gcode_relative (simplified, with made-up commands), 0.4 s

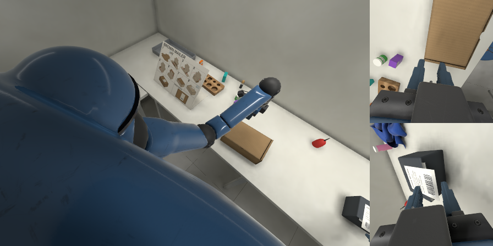R 526 -626 94, 71 3 -71, -71 -3 -71, 40. L 618 62 207, 10 1 -99, -99 -4 -10, 28. Base. Camera 81 43 841, 37 33 -87, 66 -75 0

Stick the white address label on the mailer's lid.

T1 G91 G1 X17.4 Y0.5 Z-5.5 A0.2 B0.0 C0.1 S32.6
